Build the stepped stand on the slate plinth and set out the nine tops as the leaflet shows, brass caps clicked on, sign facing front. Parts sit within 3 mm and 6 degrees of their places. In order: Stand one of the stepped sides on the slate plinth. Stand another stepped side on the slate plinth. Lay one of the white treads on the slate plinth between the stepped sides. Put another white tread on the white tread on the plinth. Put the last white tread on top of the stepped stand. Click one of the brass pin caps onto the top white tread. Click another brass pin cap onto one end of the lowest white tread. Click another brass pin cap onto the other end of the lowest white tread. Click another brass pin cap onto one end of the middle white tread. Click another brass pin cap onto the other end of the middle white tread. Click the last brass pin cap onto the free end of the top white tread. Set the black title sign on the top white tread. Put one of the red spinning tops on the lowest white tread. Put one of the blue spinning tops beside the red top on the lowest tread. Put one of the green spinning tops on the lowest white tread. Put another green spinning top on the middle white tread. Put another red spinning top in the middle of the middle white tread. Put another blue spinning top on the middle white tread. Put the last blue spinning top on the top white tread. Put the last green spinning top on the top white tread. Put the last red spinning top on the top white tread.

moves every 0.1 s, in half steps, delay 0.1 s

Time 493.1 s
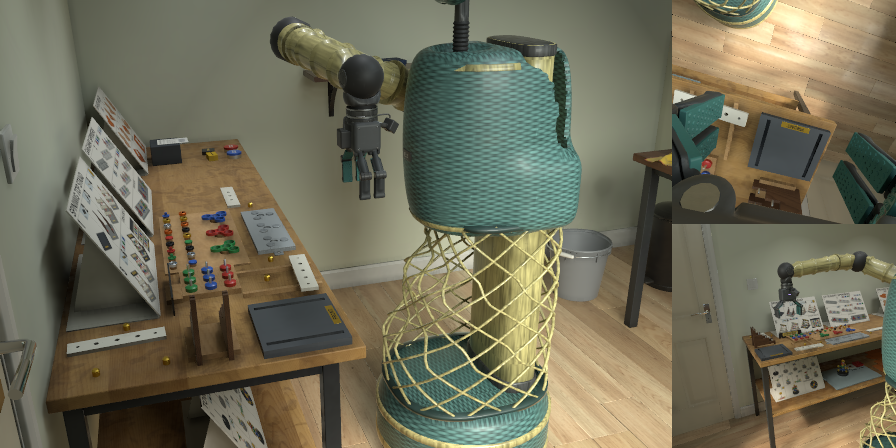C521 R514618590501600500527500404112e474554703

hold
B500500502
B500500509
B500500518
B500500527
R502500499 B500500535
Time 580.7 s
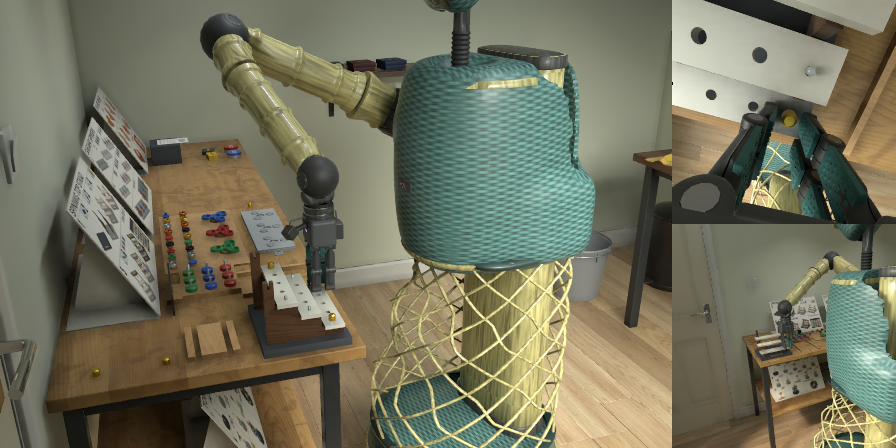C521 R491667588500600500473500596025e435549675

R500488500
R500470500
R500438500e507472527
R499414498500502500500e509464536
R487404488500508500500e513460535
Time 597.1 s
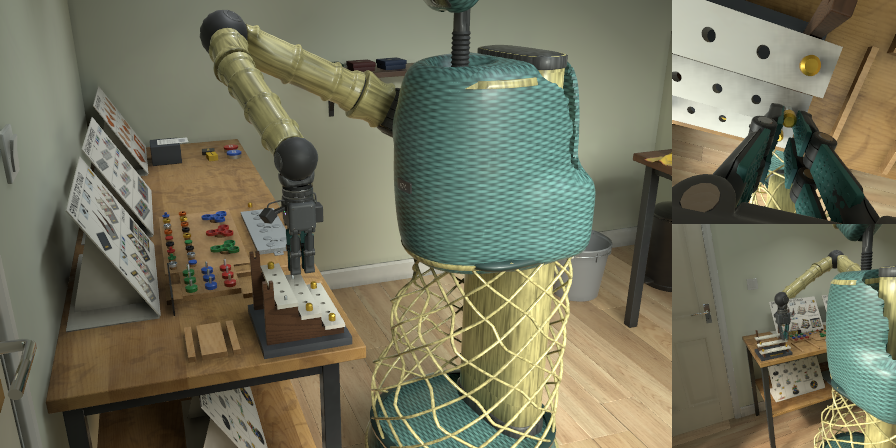C521 R480657585500600501473499596013e433548683

R500520500
R500520500e496514493
R500516500
hold
hold
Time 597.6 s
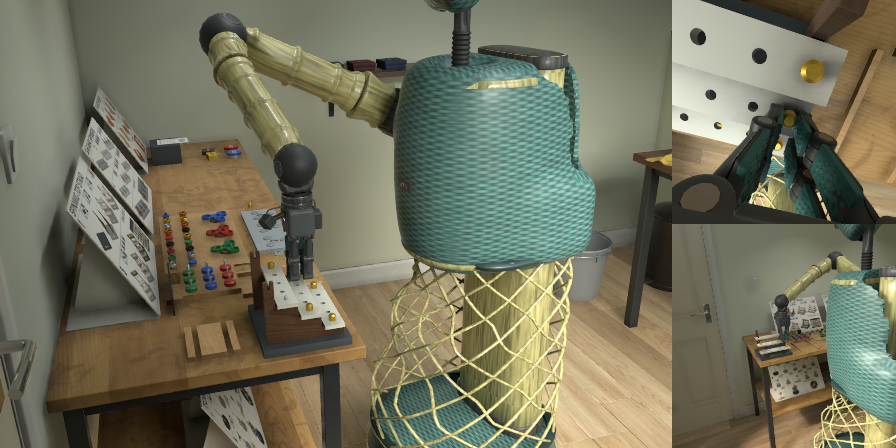C521 R480660585499600500473500596013e433549682

R500508500
R500504500502500499512
R500502500
hold
hold
R500500500
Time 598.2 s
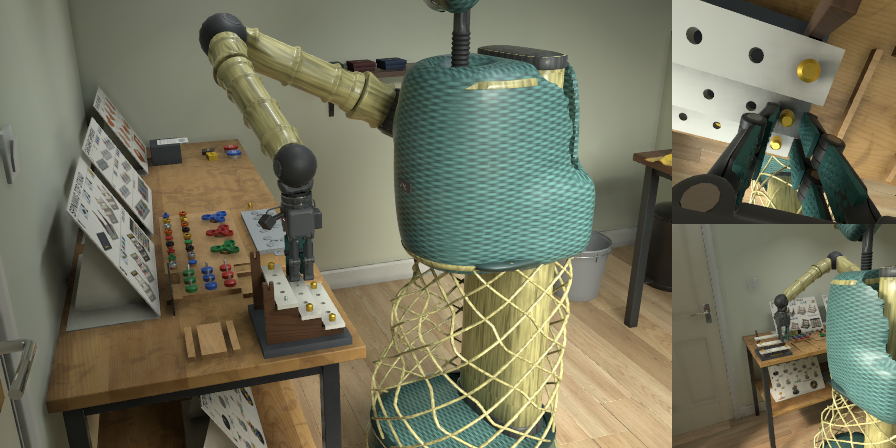C521 R480660585500600501473499596025e433549681

R500490500
R500472500
R496446507499504502500e505476528
R491432518499508502504
R478446542499516504500
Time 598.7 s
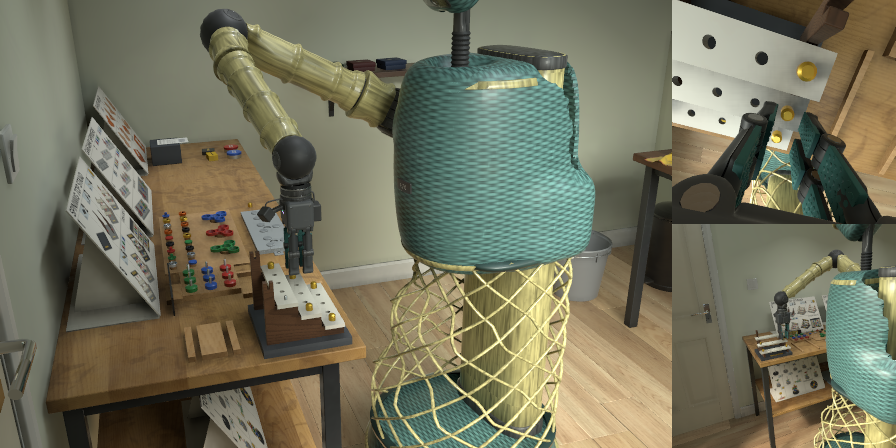C521 R479652586499600501475499597025e434544687

R469470560498526508500e508464569
R461492574499532510500e507470572
R455506581499534512500e510474569
R456512583501534513500e508478569
R456510583503534511500e509480565
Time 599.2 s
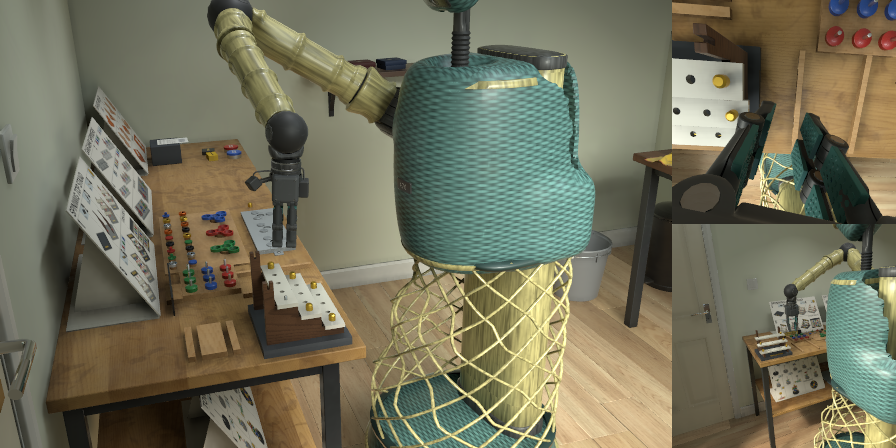C521 R469647605491600500502500600029e436536707

R454512585503536511500e511482563
R454512585503536511500e512486561
R455512587505536512500e512488560
R456512585505534512500e514490556
R454510583507534512500e512492553
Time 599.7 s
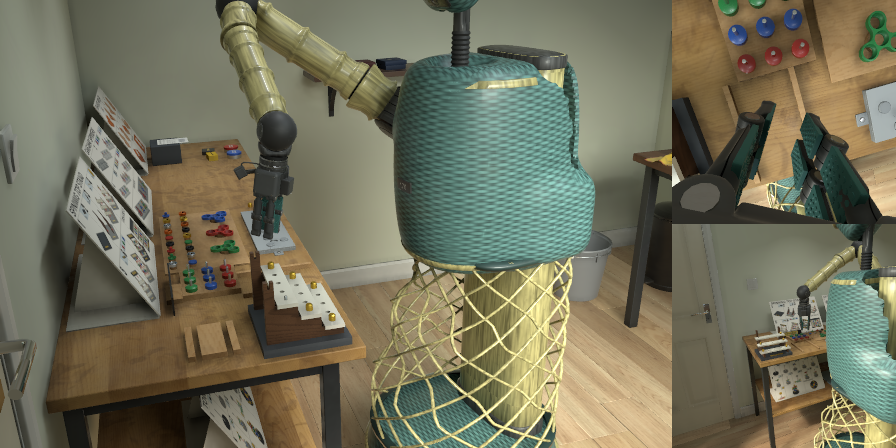C521 R456650628482598507535500594029e439532725

R456512585507536512500e511496551
R456512585507536510500e511496549
R457512588510536509500e512498547
R459510588510534509500e514500547
R463512589512534510500e510504546
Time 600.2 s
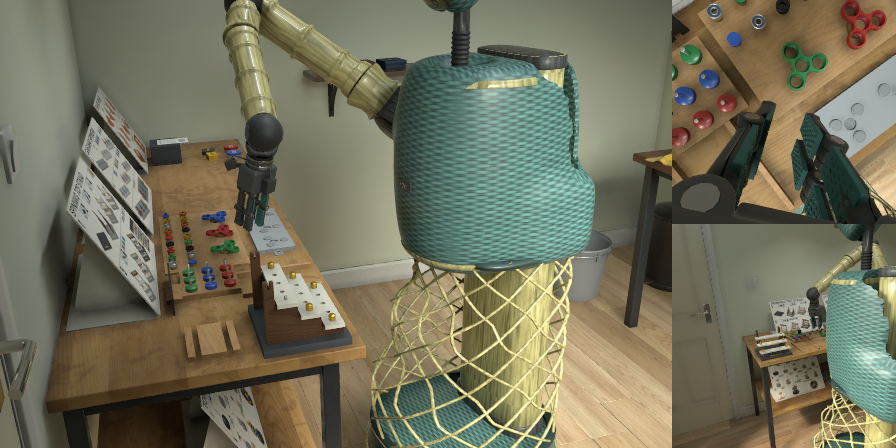C521 R444654652477595520564499577029e442532741

R467510590512536510500e510504546
R470512593512536510500e513504549
R473512596512536508500e514506547
R475510599512536508500e515508552
R478510600512536508500e516510554
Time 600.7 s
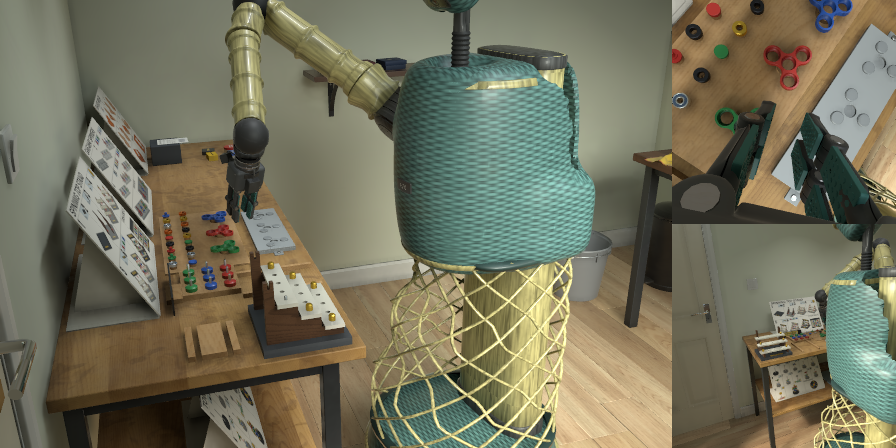C521 R436657677480591536586499552029e446535756

R482512601513536506500e517512557
R486512604513534506500e521514558
R487510606513534506500e525516561
R491510607513536504500e525518561
R493510608514536502500e527518559
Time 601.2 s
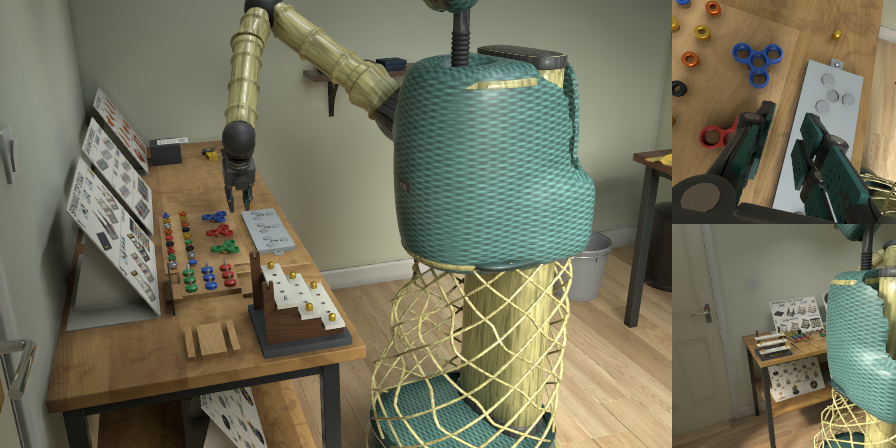C521 R432660706490586550598500521029e453540775

R495510607514536502500e530520558
R497510609515536500500e531522559
R495510609515534500500e532522557
R495514607515532500500e530522550
R500526596513528499500e525524544
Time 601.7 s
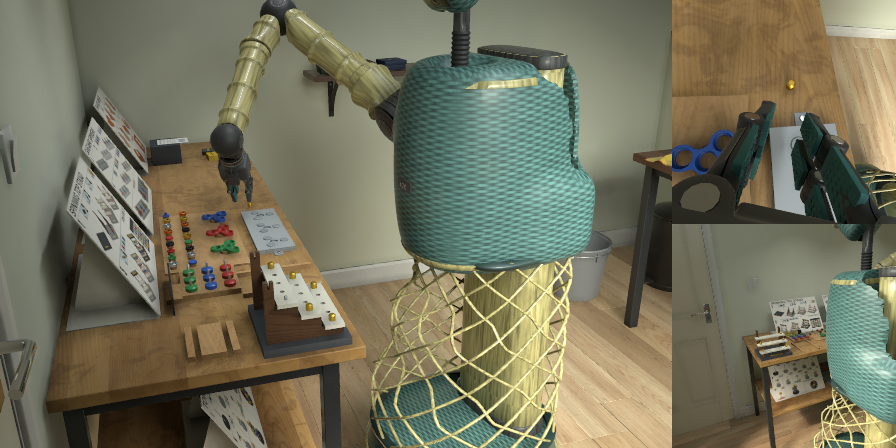C521 R430664735508580560599500488029e462547792

R505534580509520498500e517526536
R505532555e510520524
R504524532504502501500e503512511
R503512513
hold
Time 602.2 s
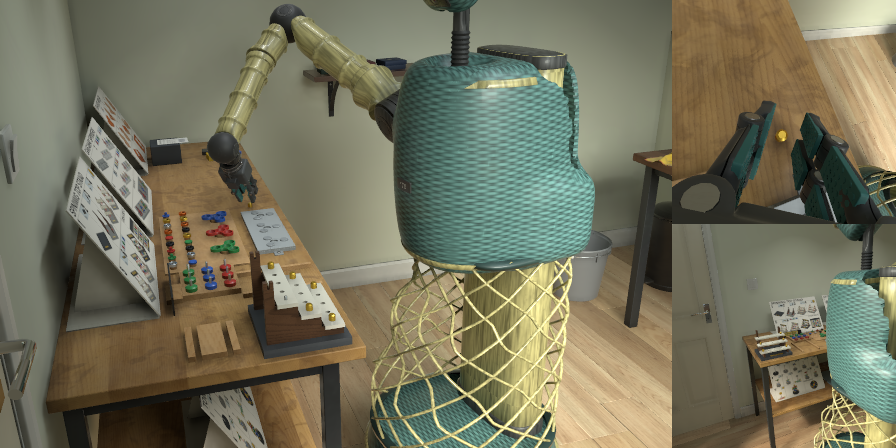C521 R431672751516577562597500475029e465552799

hold
R503506505
R507516512
R508520515
R506518514
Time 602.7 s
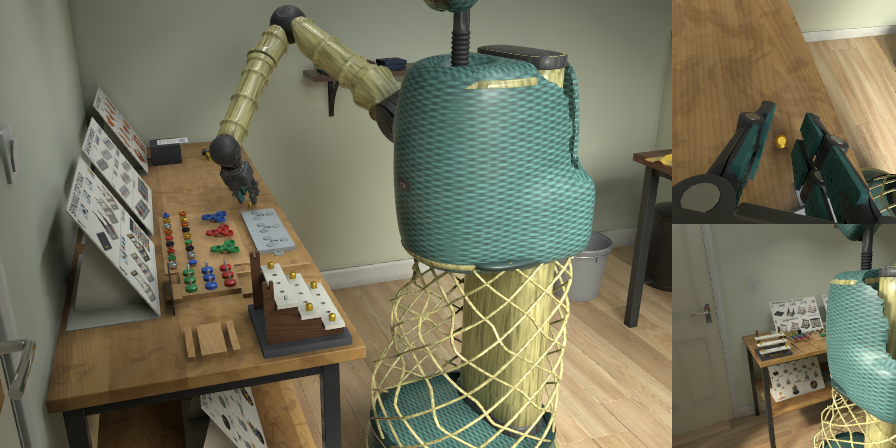C521 R432674753516577562597500475029e465553800

Re502510507
hold
R502500501
R502500501500500500471
hold
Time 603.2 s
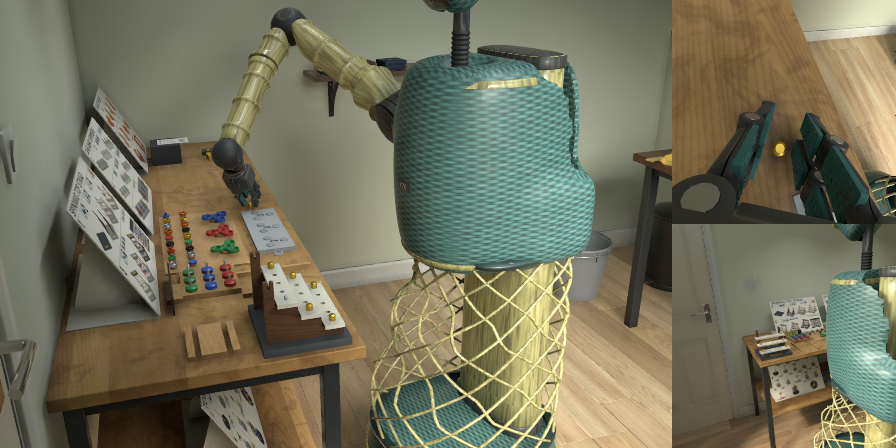C521 R432676755515577562597500476029e466554801

hold
hold
R498498499
R496488491
R496474478
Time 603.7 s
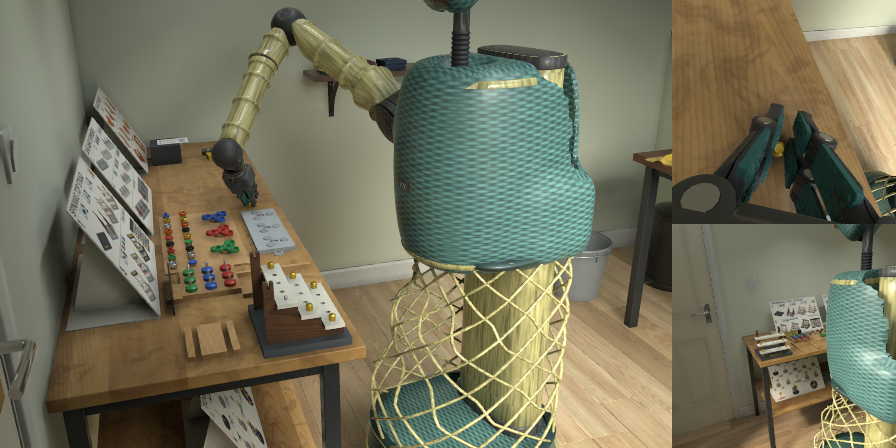C521 R432675754516577562597500475013e466553800

R498456454500502500500e490478476
R500446432500504500500e481474464
R512452414501508498500e467470445
R523466403501514498500e456472434
R533478395500516500500e453474424
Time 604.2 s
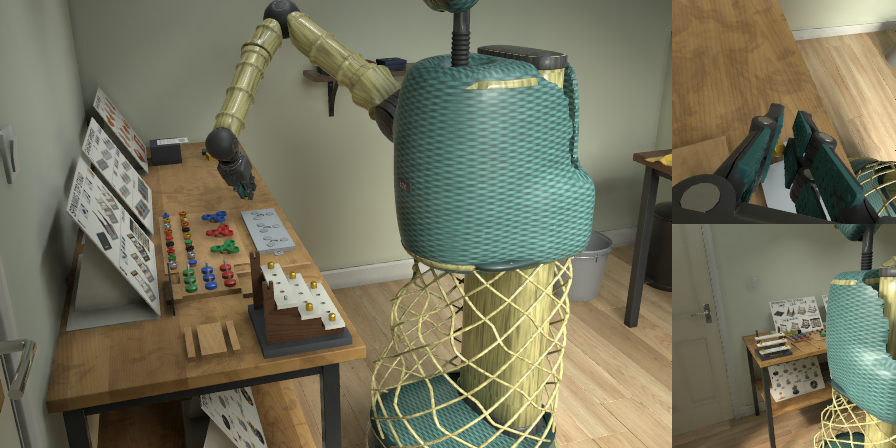C521 R434663735519576562595500470013e458546788

R538486394498516499500e454478421
R540488395498518499500e458480420
R540488395498518499500e460482420
R540490395498518499500e463484417
R540490393496518499500e467484416
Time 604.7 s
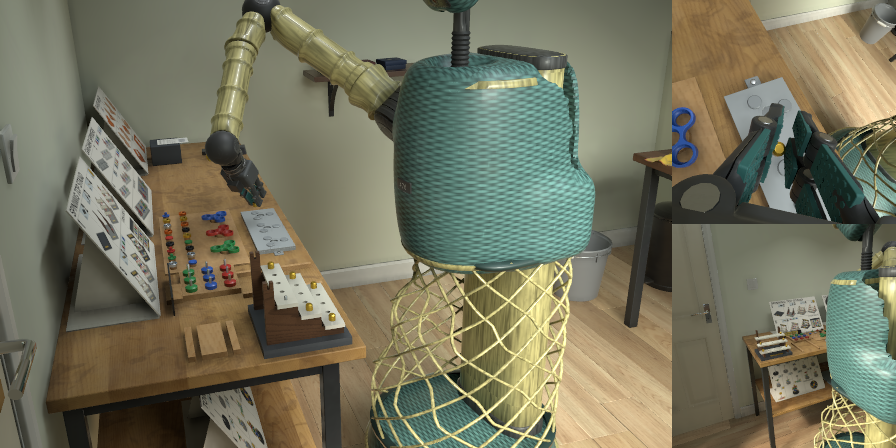C521 R445660706528576559590501456013e447539764

R540488393497518497500e472486415
R540488395499518498500e474488416
R537488396498518499500e477492417
R536488394498518499500e479492417
R534488393498518499500e484494417
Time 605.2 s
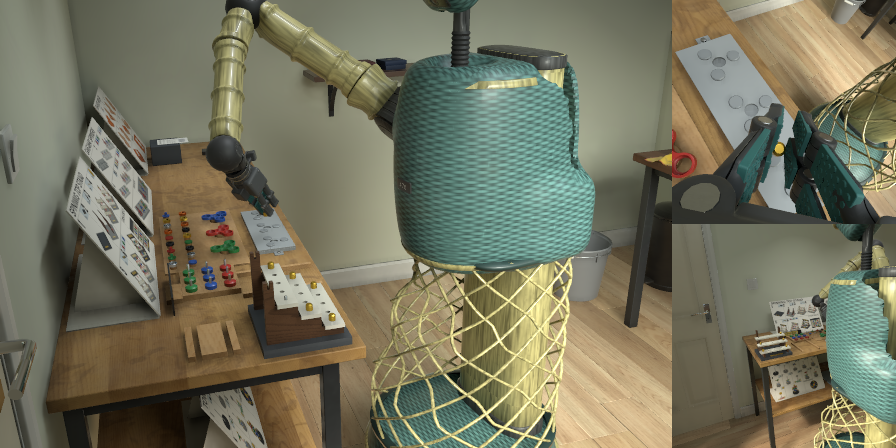C521 R455656678536576553582501443013e440535739

R534490391498518499500e486496417
R531490390498518499500e488498418
R528488392498518499500e491500421
R529488390498518499500e493502421
R527488389498518499500e497504422
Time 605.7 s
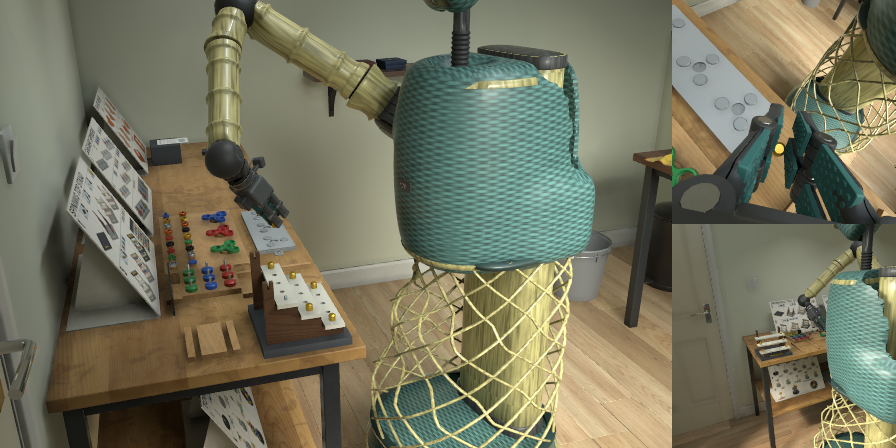C521 R464653648544576547572501431013e437534715

R524488390498518499500e499504423
R522490390498518499500e501506423
R521490387498518499500e503508424
R520490389498518499500e503512424
R518488389498518499500e506510427
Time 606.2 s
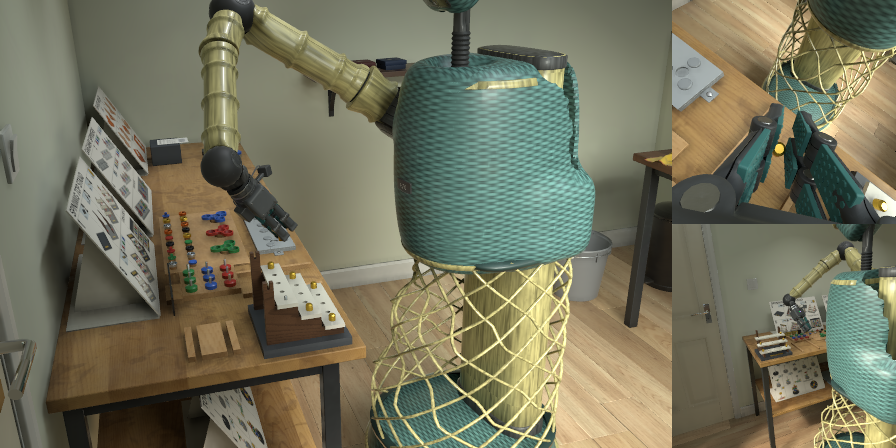C521 R470650618551576540561501421013e438536693

R517488388498518499500e508512425
R515490388500518500500e510516428
R513488387500518500500e512516428
R513488387498518499500e514516429
R513490387498518501500e515518431
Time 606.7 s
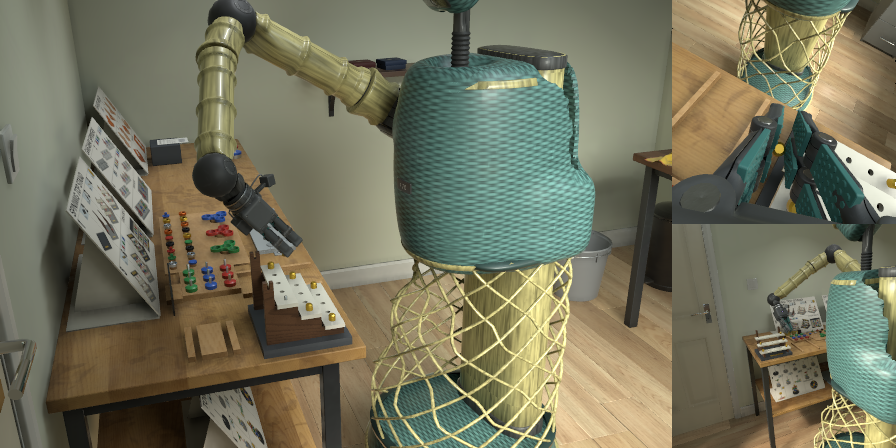C521 R474647588557576531548501412013e441540672

R512490389498518501500e517520430
R512490389498518499500e519520433
R513488387498518499500e522522429
R512490391499518502500e523524432
R510492403499516502500
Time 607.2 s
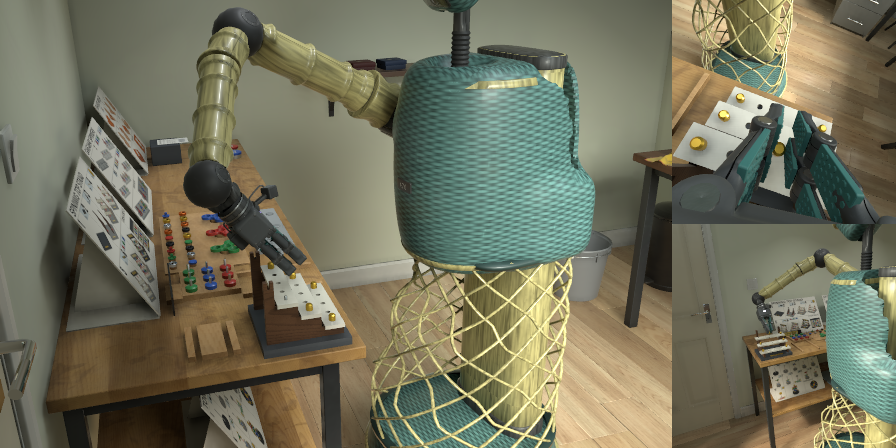C521 R478644557561576522533501406013e447546652

R507496421498512499500
R503506451498508499500
R502516478
R500514494
R501504498
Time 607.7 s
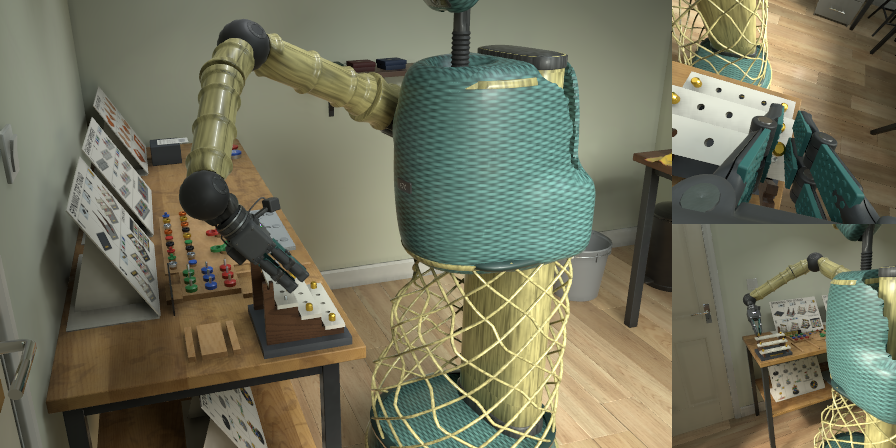C521 R479646546562576518528501404013e450550644

hold
R500500500
hold
hold
hold
R500500500
